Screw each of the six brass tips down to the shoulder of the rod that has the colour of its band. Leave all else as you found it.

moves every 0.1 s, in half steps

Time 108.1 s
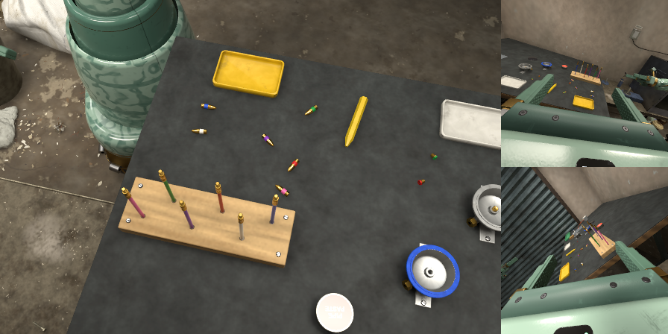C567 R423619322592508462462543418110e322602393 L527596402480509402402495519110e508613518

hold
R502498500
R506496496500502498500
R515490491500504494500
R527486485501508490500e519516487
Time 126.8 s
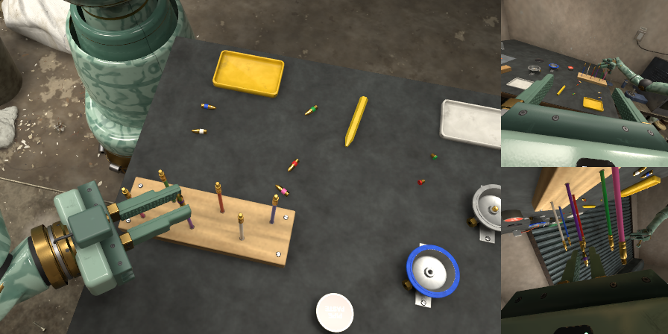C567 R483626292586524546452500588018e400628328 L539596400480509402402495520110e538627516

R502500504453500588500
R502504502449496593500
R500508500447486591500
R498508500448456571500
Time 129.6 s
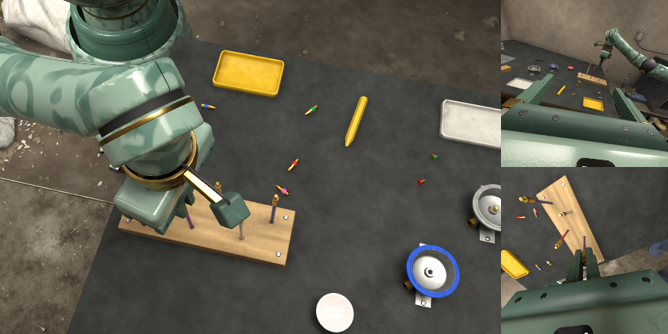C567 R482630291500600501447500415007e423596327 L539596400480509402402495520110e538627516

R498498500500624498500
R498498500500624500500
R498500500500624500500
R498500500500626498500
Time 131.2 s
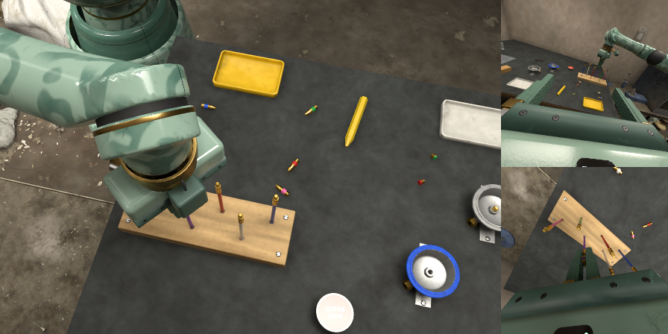C567 R482630291500600500584500554007e418581325 L539596400480509402402495520110e538627516

R498500500500624498500
R498500500500624498500e500478502
R498500500500624498500
R498500500500624500500
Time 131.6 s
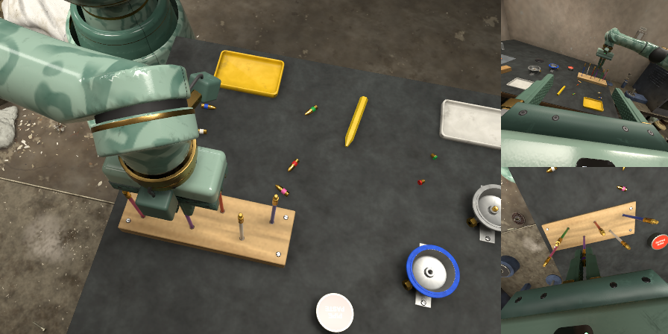C567 R482630291500600500595500468007e418577326 L539596400480509402402495520110e538627516

R498500500502622498500
R500500500500624498500e502476508
R498500500500616498500
R498500500500574498500
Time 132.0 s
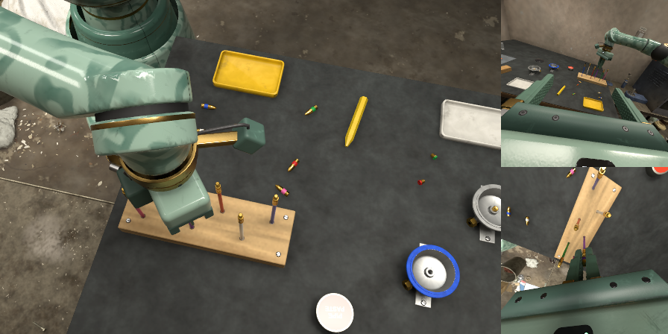C567 R481630291500600500539500408007e419572328 L539596400480509402402495520110e538627516

hold
hold
hold
R500500500498448500507
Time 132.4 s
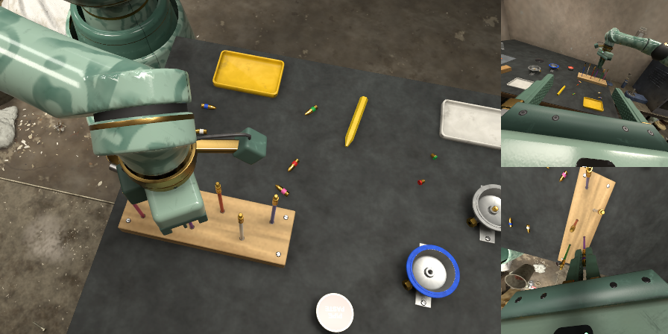C567 R482630291500600500534500406007e419572328 L539596400480509402402495520110e538627516

R500500500498400500500
R498500500498376500500
R500500502498374502500
R500498502498374502500e500516496
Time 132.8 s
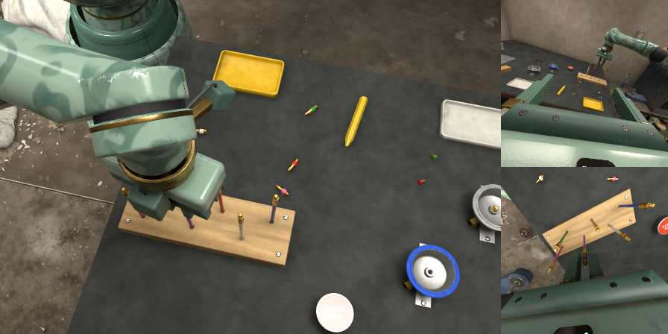C567 R481630291500600500595500469014e418576326 L539596400480509402402495520110e538627516

R500498502500376502500
R498500500500378502500
R500500500500376500500
R500500500500376500500
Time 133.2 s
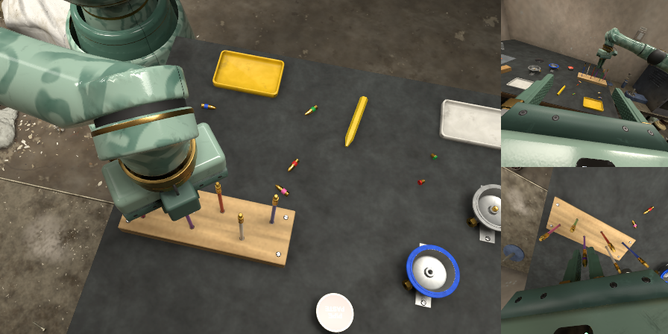C567 R482630291500600500584500555014e418580325 L539596400480509402402495520110e538627516

R500498502498376502500
R498500502498376502500
R500500502498376502500
R500500500500376500500e500514500
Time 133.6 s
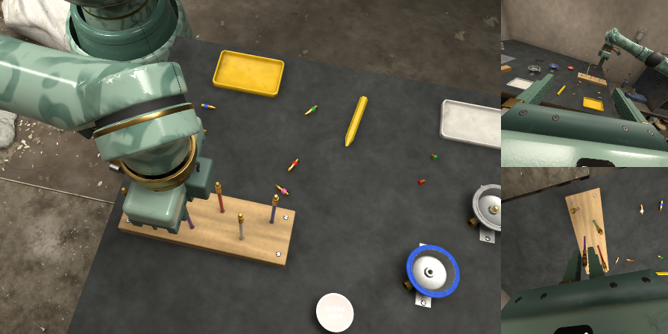C567 R482630291500600500510500600014e418585325 L539596400480509402402495520110e538627516

R500500500500376500500
R498498500498376502500
R500498502498376502500
R500498502498376500500
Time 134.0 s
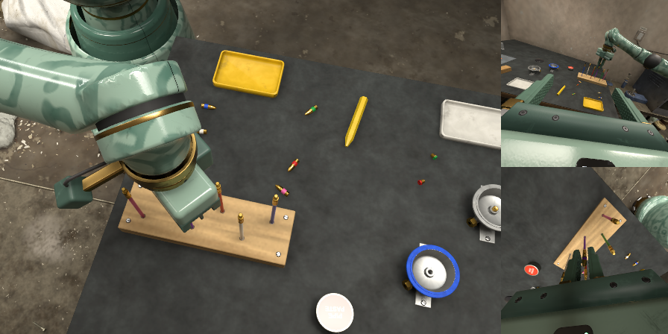C567 R482630291500600500428500570014e419588325 L539596400480509402402495520110e538627516

R500500502500376500500
R498500500498376502500
R498500500498376502500
R500498500498378500500
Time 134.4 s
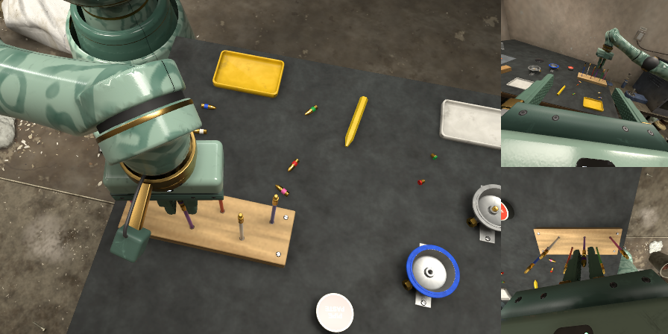C567 R481630291500600500400500499014e420592325 L539596400480509402402495520110e538627516

R500500502500376500500
R500500502500376502500
R498500500498376502500
R500498500498376500500
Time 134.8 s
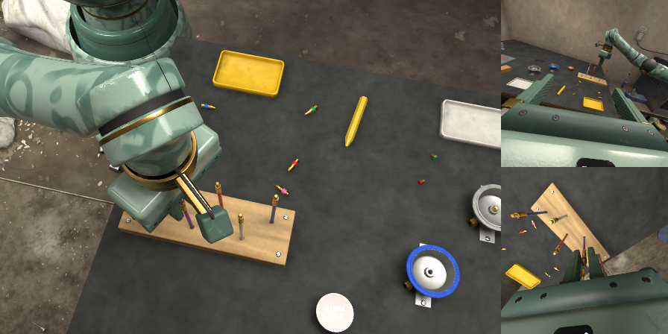C567 R481630291500600500448500415014e422596326 L539596400480509402402495520110e538627516

R500498502500376500500
R498498502500376500500
R498500500498386500500
R500500500498426500500
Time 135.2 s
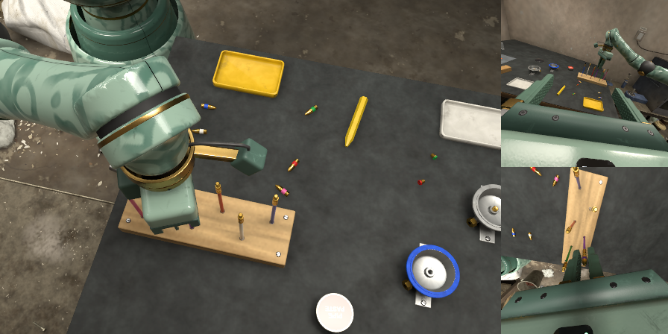C567 R481630291501600500528500404014e424599328 L539596400480509402402495520110e538627516

hold
R500498502500496502500
R498498500
hold
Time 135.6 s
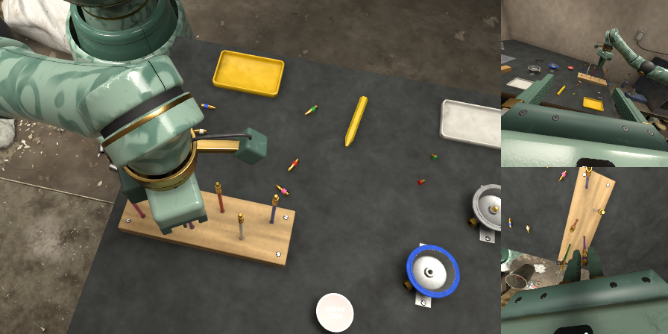C567 R482630291500600500534500406014e425599328 L539596400480509402402495520110e538627516

R498500500500510500495
R500500500500550498500
R500498500500594498497
R500498500500618498500
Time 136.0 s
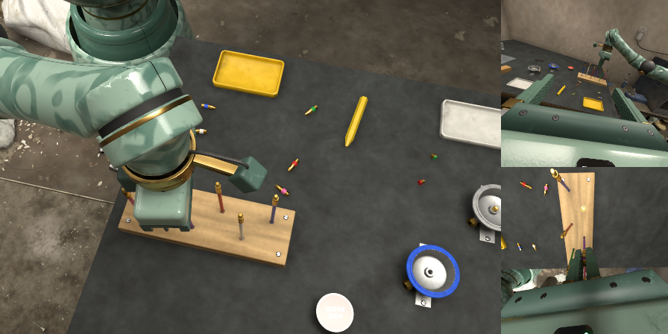C567 R482630291500600500489500401008e423598327 L539596400480509402402495520110e538627516

R498498500500624498500
R498498500500624498500
R498498500502622500500
R498498500502624500500
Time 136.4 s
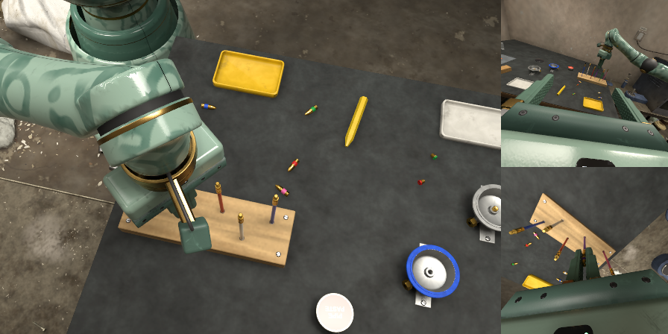C567 R482630291500600500415500447007e421595326 L539596400480509402402495520110e538627516

R498498498500624500500
R498498498500622500500
R498498498500624498500
R498498498500624498500
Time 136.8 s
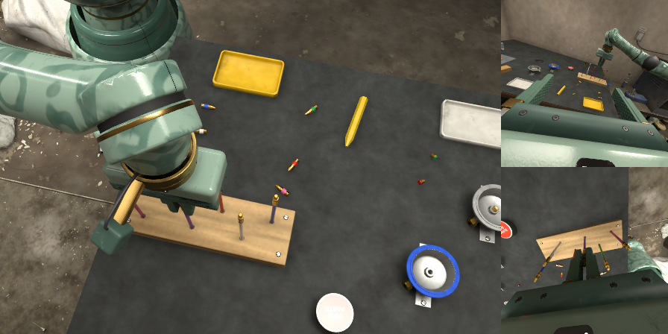C567 R482630291500600500405500532007e420591325 L539596400480509402402495520110e538627516

R498500498500626500500
R498500498500624500500
R498500498500624498500
R498500500500624498500
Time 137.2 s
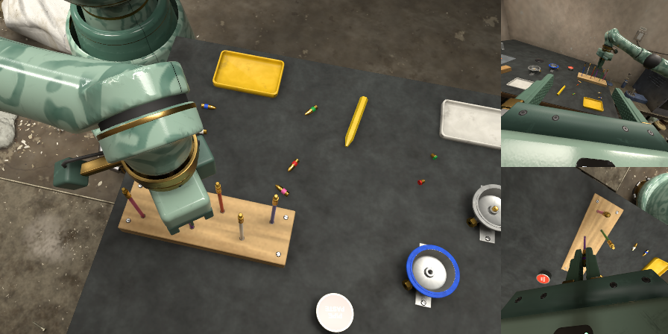C567 R482630291500600500466500594007e419588325 L539596400480509402402495520110e538627516

R498500500500624498500e494476498
R498500500500626498500
R498500500500624498500
R498500500502624500500
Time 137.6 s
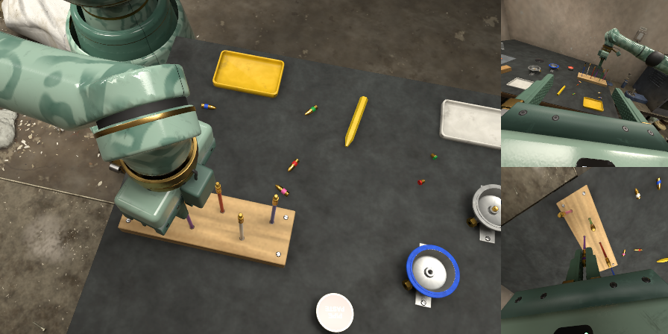C567 R482630291500600500543500590007e418583325 L539596400480509402402495520110e538627516

R498500500502622500500
R498500500500624500500
R498500500500624498500
R498500500500622498500e498476502
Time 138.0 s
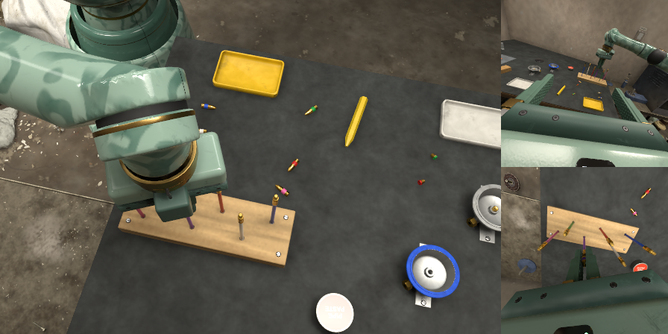C567 R482630291500600501599500512007e418580326 L539596400480509402402495520110e538627516

R498500500500624500500
R498500500500622500500
R498500500500624498500
R498500500500622498500
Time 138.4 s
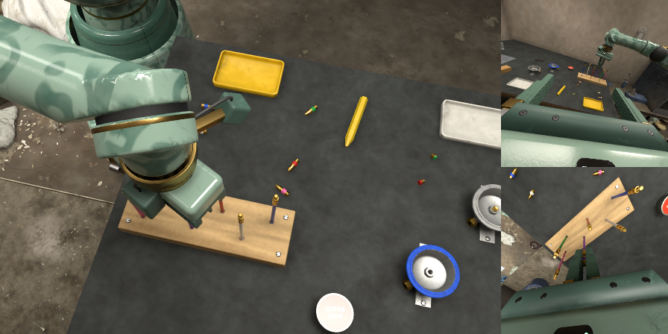C567 R481630291500600500571500430007e418575327 L539596400480509402402495520110e538627516

R498500500500614498500
R500500500500574498500
hold
R500500500500504500500
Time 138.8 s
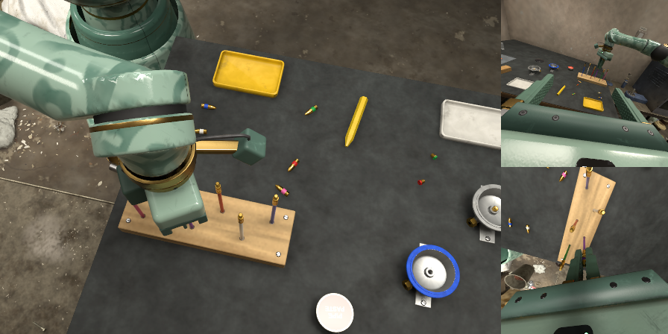C567 R481630291500600500534500406007e418573327 L539596400480509402402495520110e538627516

hold
hold
R498500500498450500507e498504496
R498500500498400500500
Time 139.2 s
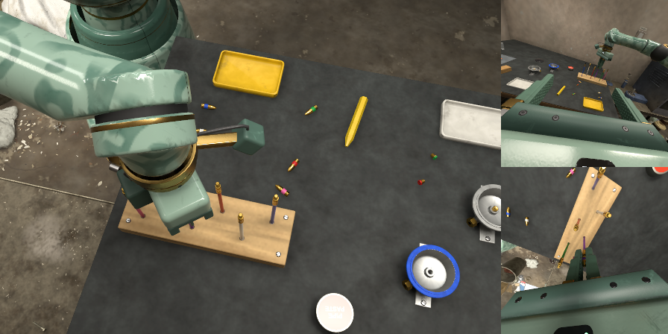C567 R481630291500600500555500416015e419573327 L539596400480509402402495520110e538627516

R498500500500378500500
R500498500500376500500
R500498500498376500500e500512496
R500498500498376502500
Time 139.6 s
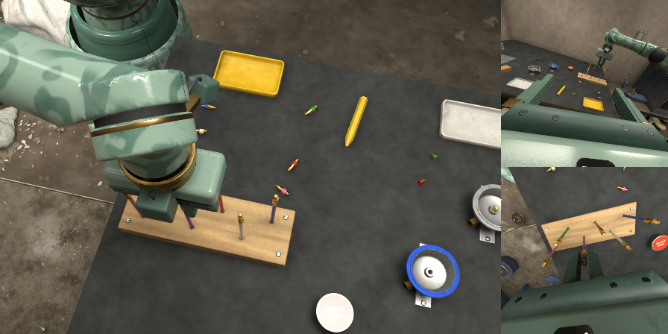C567 R481630291500600500600500490014e418577326 L539596400480509402402495520110e538627516

R498498502498376502500
R500500502500376502500
R498500500500374502500
R500500500500374500500
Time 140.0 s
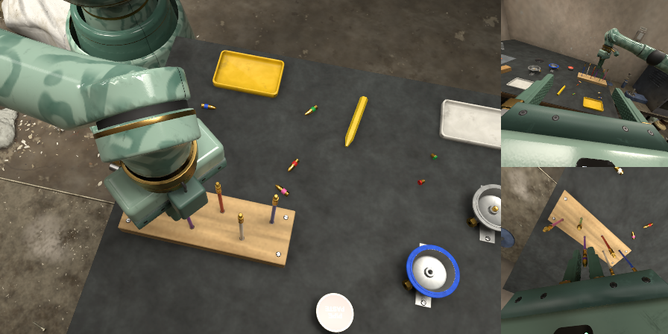C567 R481630291499600500569500572014e418581325 L539596400480509402402495520110e538627516

R498500500498376500500
R498500502498378502500
R500498502498378502500
R502500502500376502500
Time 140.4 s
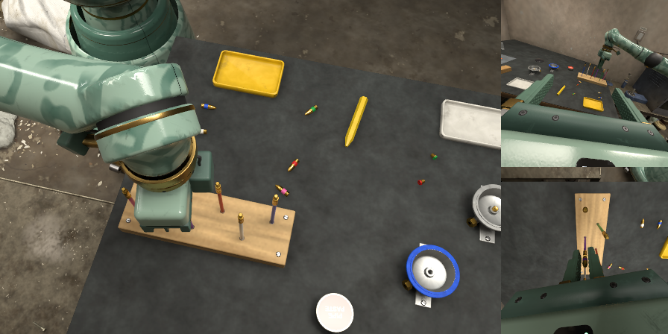C567 R481630291500600500488500599014e418586325 L539596400480509402402495520110e538627516

R500500500500376500500
R500500500500376500500
R498498500498378500500
R500498502498376500500e502512500
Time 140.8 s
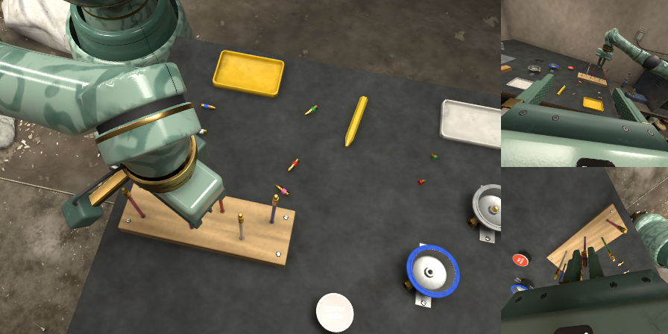C567 R481630291500600500415500552014e419590325 L539596400480509402402495520110e538627516

R498500500498376502500
R500498500498376502500
R500500502498376500500
R500500502500376500500
